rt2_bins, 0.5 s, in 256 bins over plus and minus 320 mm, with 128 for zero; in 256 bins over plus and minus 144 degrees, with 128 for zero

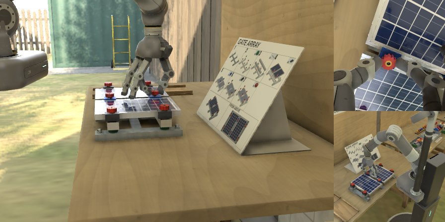R 492 212 100, 0 0 -100, -86 -52 0, 22, tips 0 -25 176, 30 95 176, 0 20 178, -30 95 176. Base. Camera 555 -1069 348, -2 97 -25, 100 1 -1

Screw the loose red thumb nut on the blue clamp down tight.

0 128 128 128 128 128 148 195 128 123 129 128 132 126 128 134 129 128 132 126 128 128 128
